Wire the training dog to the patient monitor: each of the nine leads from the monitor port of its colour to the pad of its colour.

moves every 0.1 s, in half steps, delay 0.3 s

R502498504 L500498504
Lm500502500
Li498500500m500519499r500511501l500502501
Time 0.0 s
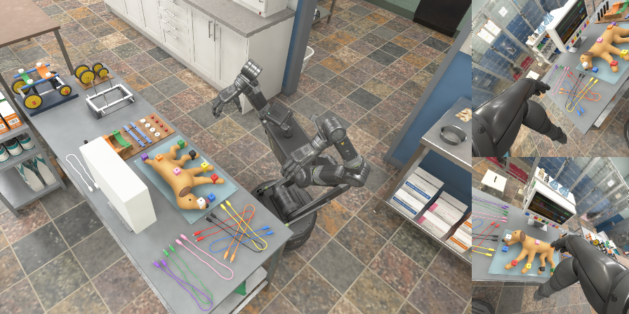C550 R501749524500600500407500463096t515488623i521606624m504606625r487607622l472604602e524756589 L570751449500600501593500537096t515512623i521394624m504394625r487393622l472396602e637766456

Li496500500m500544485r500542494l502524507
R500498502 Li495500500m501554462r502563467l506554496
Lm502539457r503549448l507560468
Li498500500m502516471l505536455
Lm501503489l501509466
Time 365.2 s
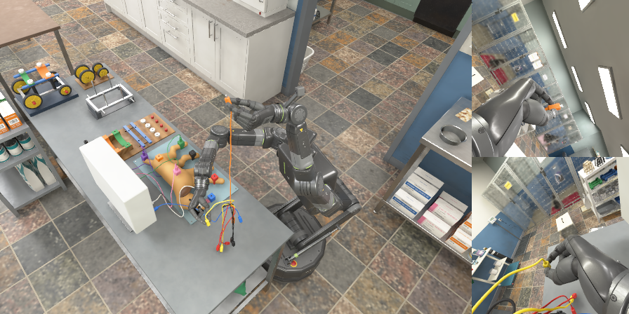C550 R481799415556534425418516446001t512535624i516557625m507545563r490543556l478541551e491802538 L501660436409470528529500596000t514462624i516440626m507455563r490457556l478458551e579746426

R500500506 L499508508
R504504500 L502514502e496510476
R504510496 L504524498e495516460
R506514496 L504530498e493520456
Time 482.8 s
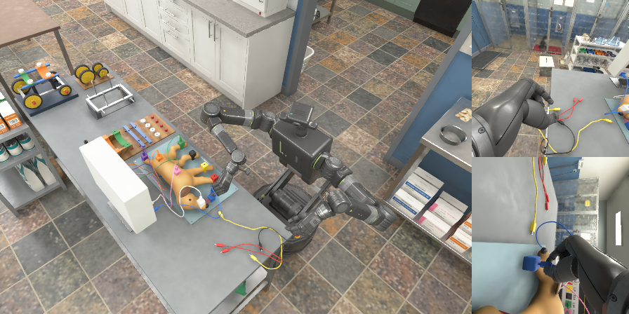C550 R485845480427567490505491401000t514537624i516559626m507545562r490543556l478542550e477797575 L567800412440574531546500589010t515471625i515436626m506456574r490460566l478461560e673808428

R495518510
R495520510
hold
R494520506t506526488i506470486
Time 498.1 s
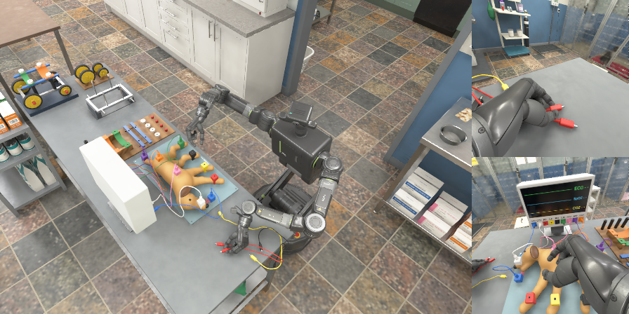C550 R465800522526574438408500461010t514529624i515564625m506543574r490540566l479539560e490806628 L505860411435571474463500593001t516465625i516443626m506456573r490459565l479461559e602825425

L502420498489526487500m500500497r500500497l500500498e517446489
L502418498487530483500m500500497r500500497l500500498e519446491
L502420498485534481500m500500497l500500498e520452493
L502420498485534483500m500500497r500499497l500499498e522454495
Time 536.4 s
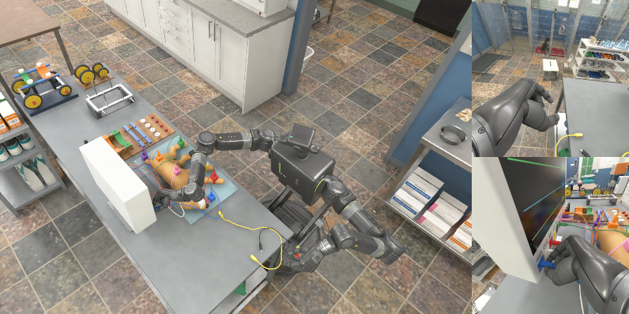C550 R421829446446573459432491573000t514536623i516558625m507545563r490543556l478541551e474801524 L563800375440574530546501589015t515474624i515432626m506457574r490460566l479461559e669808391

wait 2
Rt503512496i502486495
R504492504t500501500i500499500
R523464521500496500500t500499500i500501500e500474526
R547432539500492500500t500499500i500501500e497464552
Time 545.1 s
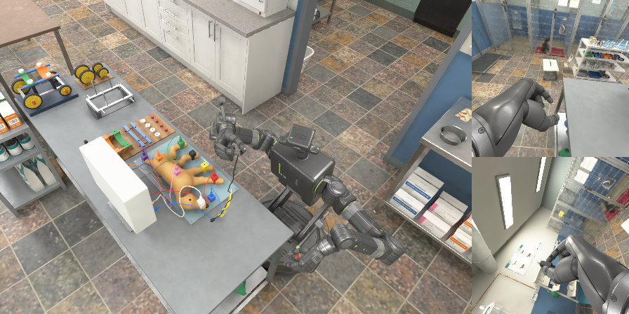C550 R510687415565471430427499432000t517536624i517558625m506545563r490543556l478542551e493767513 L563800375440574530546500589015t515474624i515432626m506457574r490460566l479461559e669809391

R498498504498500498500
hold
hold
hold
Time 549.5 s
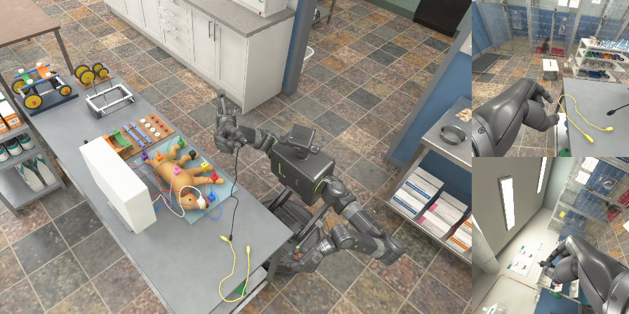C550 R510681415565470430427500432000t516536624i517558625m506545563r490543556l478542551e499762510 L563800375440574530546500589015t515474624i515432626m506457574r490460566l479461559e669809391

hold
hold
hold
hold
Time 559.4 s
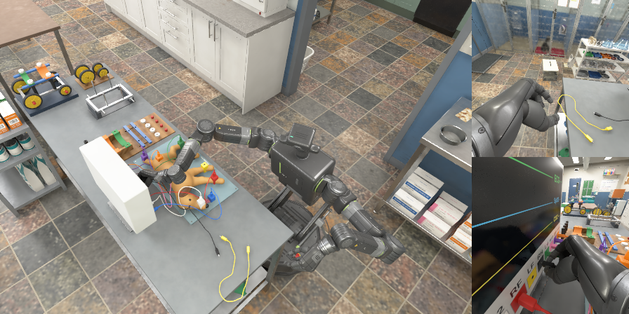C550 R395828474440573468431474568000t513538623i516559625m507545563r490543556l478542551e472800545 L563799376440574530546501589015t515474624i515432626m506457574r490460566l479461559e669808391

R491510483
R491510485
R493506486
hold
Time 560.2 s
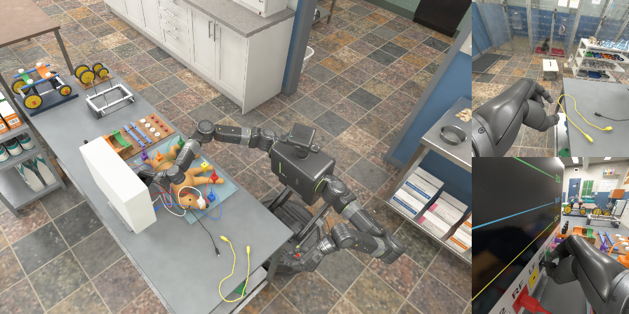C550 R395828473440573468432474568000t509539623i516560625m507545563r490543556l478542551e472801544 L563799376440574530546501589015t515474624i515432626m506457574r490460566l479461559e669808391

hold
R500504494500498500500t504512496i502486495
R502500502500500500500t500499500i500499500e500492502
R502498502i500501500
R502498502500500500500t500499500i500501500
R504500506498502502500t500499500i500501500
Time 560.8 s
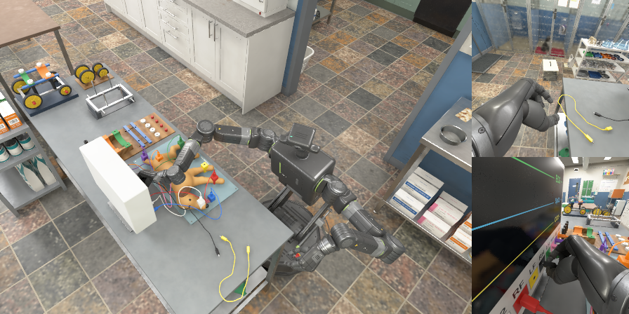C550 R395828473440573468432474568000t509539623i516561625m507545563r490543556l478542551e472800544 L563799376440574530546501589015t515474624i515432626m506457574r490460566l479461559e669808391

R507500510496504502500t500497500i500501500
R507502514496504502500i500502500
R505502512496504502500t501498500
Rt503496501i500500499m500501503r500500503l500499501
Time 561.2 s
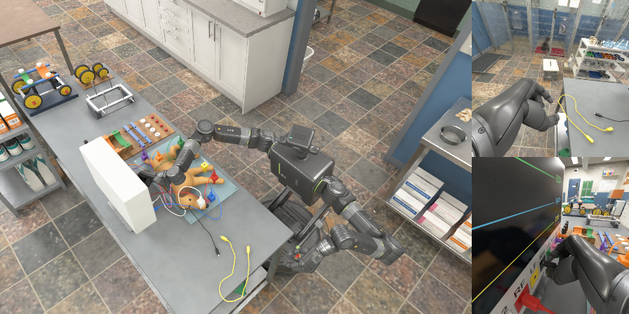C550 R395828473439573468432473569003t509537623i515563626m507545563r490543556l478542551e472799544 L563800375440574530546500589015t515474624i515432626m506457574r490460566l479461559e669809391

Ri500499500
R502498502t503497501m500501503r500498505l501497503
Rt503498500m500498505r500499503l501499505
Rm500499504r500497504
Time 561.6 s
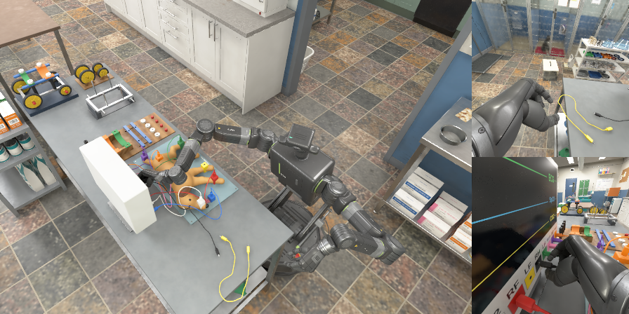C550 R396829475437571468434474571007t510533623i515565625m507545564r490543557l478542551e472800546 L563800375440574530546501589015t515474624i515432626m506457574r490460566l479461559e669809391

Rm500497505r500498503l500500502
R500498502t501499501m500499504r500498503l500500502
R500498504498500502500t501503501i500494500m499500504r500500503l501499503
hold
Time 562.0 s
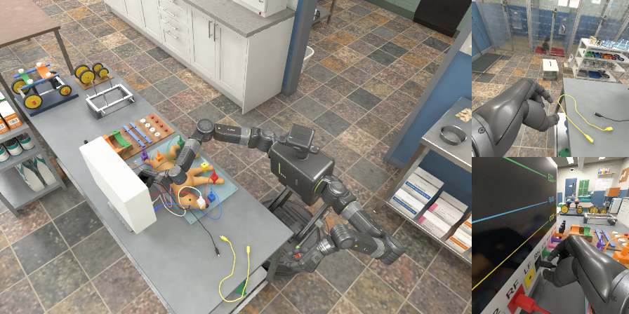C550 R396829475437571468434474571009t514530624i515564626m507544569r490541562l478540556e472800546 L563800375440574530546501589015t515474624i515432626m506457574r490460566l479461559e669809391

R500498506t501505500i501494500
R500498504498498500500t500506500i501494500l500500501
Rt500503499i500497499
Rt501508497i501492497m500500499r500500499l500501499
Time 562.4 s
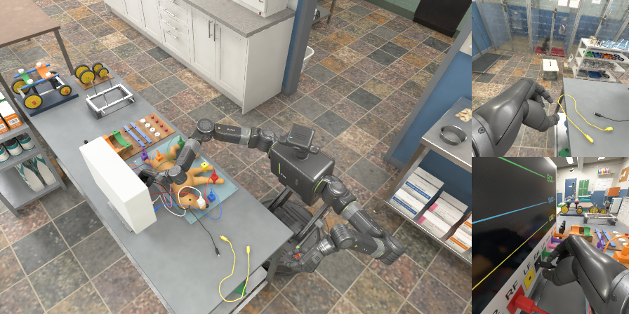C550 R396829476437570468435474571005t515532625i515560626m506544574r490540566l479539559e472800546 L563800375440574530546500589015t515474624i515432626m506457574r490460566l479461559e669809391

Rt502513495i502487494m501500497r500500497l501500497
Rt502515495i503486495l501500497
Rm500500497r500500497l501500497
Rm500500497r500500497
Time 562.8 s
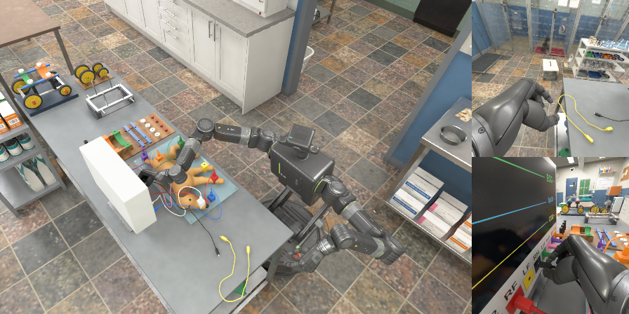C550 R396829476437570467434475571003t515533625i516558626m506544574r490540566l479539559e472800547 L563800375440574530546501589015t515474624i515432626m506457574r490460566l479461559e669809391

Ri501486495m500500497r500500497l500500498
Rt502517494i502483493m500500497r500500497l500500498
R500500496t503525490i504475488m500500497r500500497l500501498
R499500492t503527489i505473487m500500497l500501498
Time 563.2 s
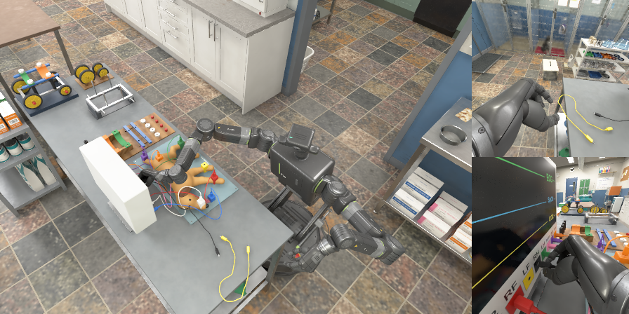C550 R396829476437570467434474571001t515534624i517557626m506544570r490540562l479539556e472800547 L563800375440574530546500589015t515474624i515432626m506457574r490460566l479461559e669809391

R497502490500500500500m500500497r500501498l500501498
R495502488t504527489m500500497
R493504486
R493504484t506526489m500501498r499501499l500501499
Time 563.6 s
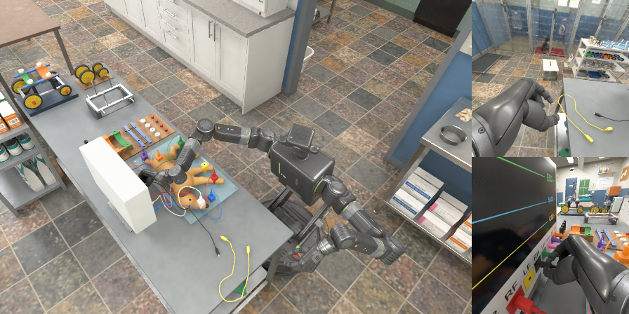C550 R395829476437570467434474571000t514535624i516557625m507544566r490540559l479540553e472800547 L563800376440574530546501589015t515474624i515432626m506457574r490460566l479461559e669809391

R495504482
R495504482
R493504482r500502499
R491506485t506525489
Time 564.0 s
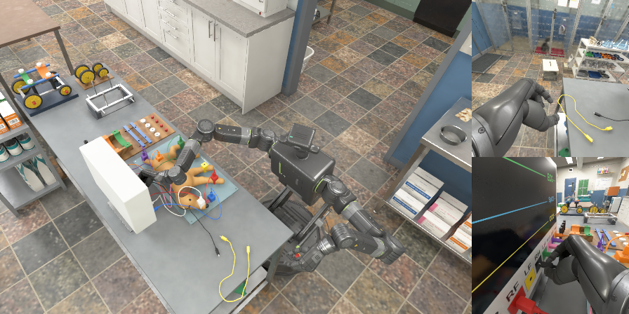C550 R395829475437570468435474572000t512536624i516557626m507545563r490541557l478541551e472801545 L563799376440574530546501589015t515474624i515432626m506457574r490460566l479461559e669809391

R491504487
R493502486
R495500486
hold
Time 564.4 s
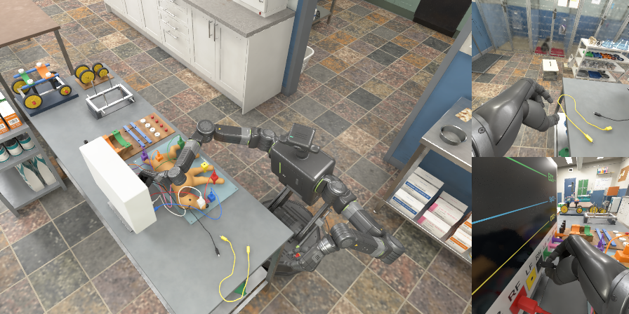C550 R395829475436570468435474572000t511537623i516558626m507545563r490543556l478541551e472801544 L563799376440574530546501589015t515474624i515432626m506457574r490460566l479461559e669809391

hold
hold
hold
R502500498t508522491i505474488
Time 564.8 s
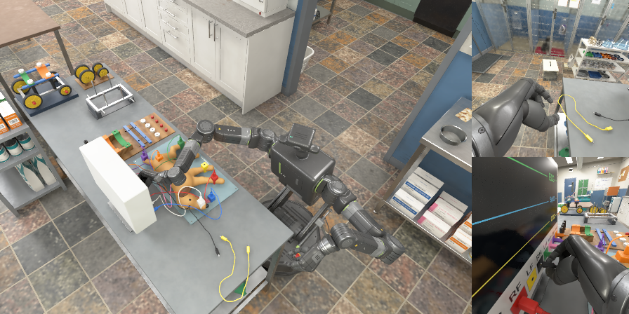C550 R395829475437570468435474572000t509537623i516558626m507545563r490543556l478541551e472801544 L563799376440574530546501589015t515474624i515432626m506457574r490460566l479461559e669809391

R509498509498500502500t508521492i505475489
R515498515t507520493i504476490
R519498517t505520493i504477490
R517496519t503519492i503478490
R515494515t502519493
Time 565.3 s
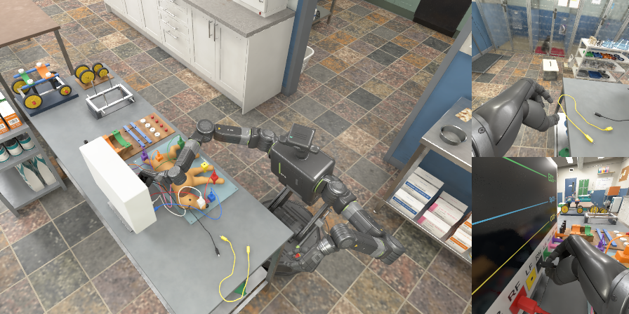C550 R395829475436570467435474572000t511537623i516558626m507545563r490543556l478541551e472801545 L563800375440574530546500589015t515474624i515432626m506457574r490460566l479461559e669809391

R507496508t505518493
Ri497480491
Rt508516494
hold
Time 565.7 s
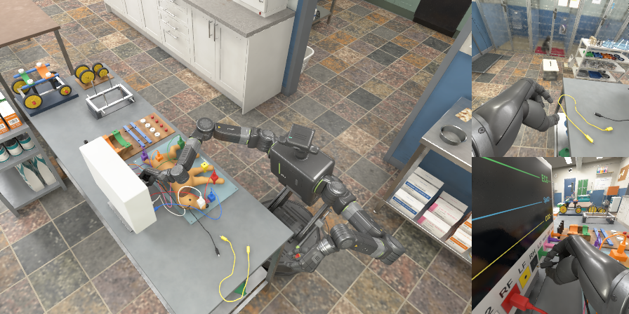C550 R398829477436569467435474572000t511538623i522557626m507545562r490543556l478541551e472801549 L563800375440574530546501589015t515474624i515432626m506457574r490460566l479461559e669809391

hold
hold
R509482509
R519464517
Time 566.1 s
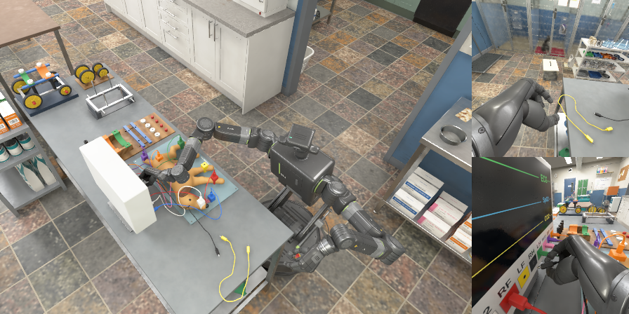C550 R398829478436570467435474572000t508538623i521557626m507545562r490543556l478541551e472801549 L563800375440574530546500589015t515474624i515432626m506457574r490460566l479461559e669809391

R532440526500496498500
R542426525498492496500
R557418510498490494500
R569422486498488494500
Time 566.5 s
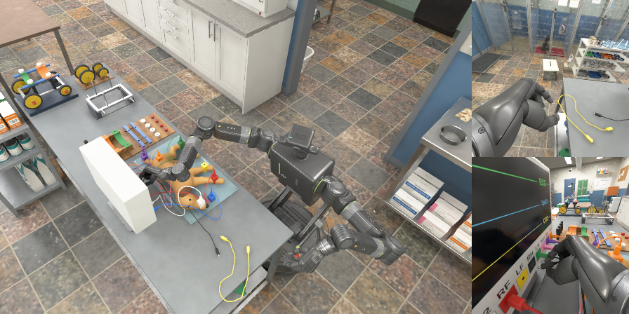C550 R400826479436570467435474572000t508538623i520557626m507545562r490543556l478541551e472800551 L563800375440574530546500589015t515474624i515432626m506457574r490460566l479461559e669809391

R575440453498486494500
R576460429496484494500e504468464
R569482415495486492500
R564494408497486492500
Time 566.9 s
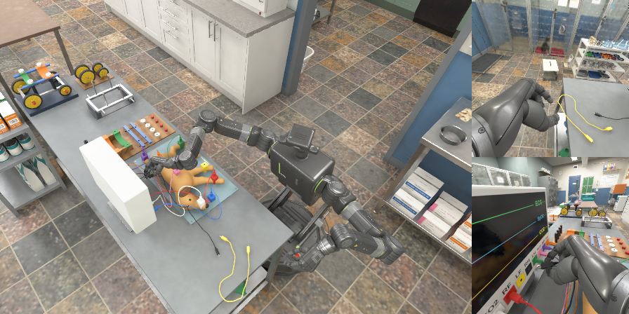C550 R410811481440571462430477568000t508538623i520557626m507545562r490543556l478541551e474794558 L563799376440574530546501589015t515474624i515432626m506457574r490460566l479461559e669809391

R560502404498486494500
R560506402496484494500
R560506404496486494500
R560506404495486492500
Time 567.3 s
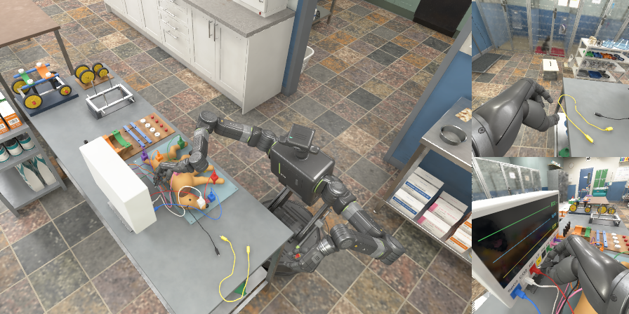C550 R425806464448573455423483561000t508538623i520557626m507545562r490543556l478541551e475789548 L563800375440574530546500589015t515474624i515432626m506457574r490460566l479461559e669809391

R558512406496486494500
R556522408496484494500
R553542414496484494500
R547558423496486494500
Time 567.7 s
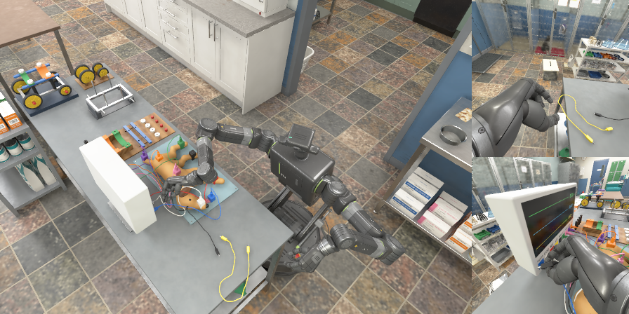C550 R437808444456574449416487553000t508538623i520557626m507545562r490543556l478541551e476788533 L563800375440574530546500589015t515474624i515432626m506457574r490460566l479461559e669809391

R536580442496486494500
R527596458495484492500
R515608477495484492500
R507612490496486494500
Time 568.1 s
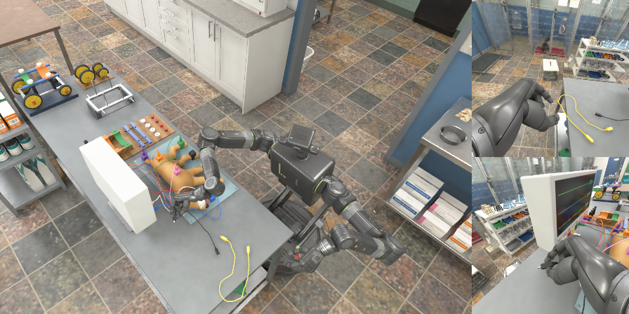C550 R448816426464574443411492545000t508538623i520556626m507545562r490543556l478541551e478791520 L563800375440574530546500589015t515474624i515432626m506457574r490460566l479461559e669809391

R502614500496486494500
R500610504498486494500e489552515
R498590504498490496500e495540508
R500564504
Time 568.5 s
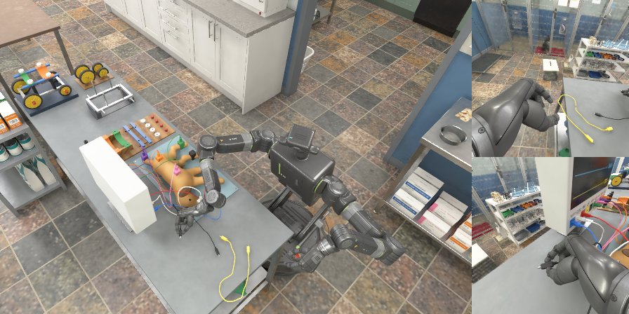C550 R452837419474574438407497536000t508538623i520556626m507545562r490543556l478541551e476801518 L563800375440574530546500589015t515474624i515432626m506457574r490460566l479461559e669809391

R500540504
R500522504
R500506502
hold
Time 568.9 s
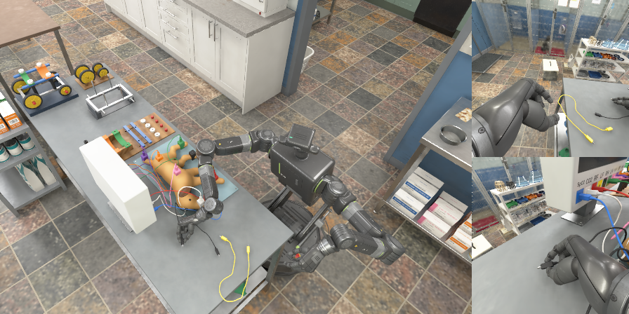C550 R452856419480573435404500529000t508538623i520556626m507545562r490543556l478541551e475810520 L563800375440574530546501589015t515474624i515432626m506457574r490460566l479461559e669808391

hold
R498502500t508514495i499481492m500500501r500500501l500500501
R498504500t507504499i498491496m500499505r500498503l501499503
Rt507493501i498504499m500498510r500499505l501498507
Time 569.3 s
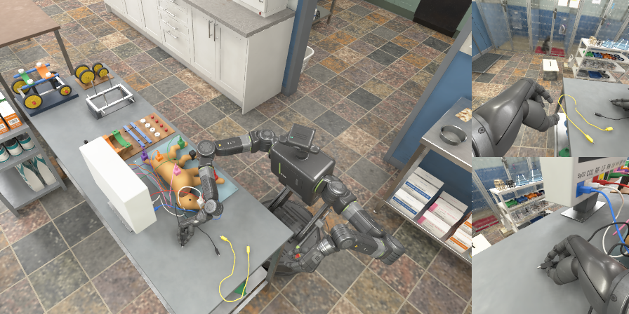C550 R452859419480573435404500529000t509538623i520557626m507545562r490543556l478541551e475811519 L563800375440574530546501589015t515474624i515432626m506457574r490460566l479461559e669808391

Rt505489502i498510500m500500508r500499505l500499505
R500492500t504489501i498510500m500500506r500499504l500499502
R502480502t501491501i498507500r500500502l500500502
R505468508t500496500i499502500r500500502
